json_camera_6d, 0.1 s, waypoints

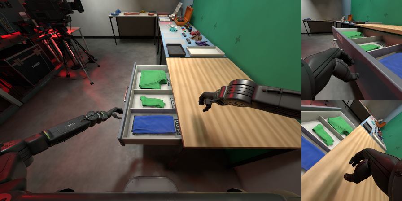R 261 31 504, 0 69 72, 0 -72 69, 31, tips 13 18 104, 18 61 105, 4 61 105, -11 61 102, -23 63 92. L -200 105 717, 70 47 53, -9 81 -58, 29, tips 13 -18 105, 16 -59 105, 3 -61 105, -11 -61 102, -23 -63 91. Base. Head 0 48. Camera 673, 0 -67 -74
{"right": {"position": [0.261, 0.031, 0.504], "rotation": [-1.000, 0.004, 0.000, -0.003, -0.721, 0.693], "gripper": 0.031, "thumb": [0.013, 0.018, 0.104], "index": [0.018, 0.061, 0.105], "middle": [0.004, 0.061, 0.105], "ring": [-0.011, 0.061, 0.102], "little": [-0.023, 0.063, 0.092]}, "left": {"position": [-0.200, 0.105, 0.717], "rotation": [0.705, -0.360, -0.611, -0.095, 0.806, -0.584], "gripper": 0.029, "thumb": [0.013, -0.018, 0.105], "index": [0.016, -0.059, 0.105], "middle": [0.003, -0.061, 0.105], "ring": [-0.011, -0.061, 0.102], "little": [-0.023, -0.063, 0.091]}, "base": [0.000, 0.000, 0.000], "head": [-0.001, 0.837]}

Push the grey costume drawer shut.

{"right": {"position": [0.262, 0.031, 0.505], "rotation": [-1.000, 0.004, 0.000, -0.003, -0.721, 0.693], "gripper": 0.031, "thumb": [0.013, 0.017, 0.104], "index": [0.017, 0.062, 0.105], "middle": [0.003, 0.062, 0.105], "ring": [-0.011, 0.061, 0.102], "little": [-0.024, 0.062, 0.092]}, "left": {"position": [-0.174, 0.106, 0.717], "rotation": [0.703, -0.359, -0.614, -0.101, 0.804, -0.585], "gripper": 0.031, "thumb": [0.013, -0.018, 0.105], "index": [0.019, -0.062, 0.106], "middle": [0.003, -0.061, 0.105], "ring": [-0.010, -0.061, 0.102], "little": [-0.023, -0.063, 0.092]}, "base": [0.000, 0.001, 0.000], "head": [-0.004, 0.827]}
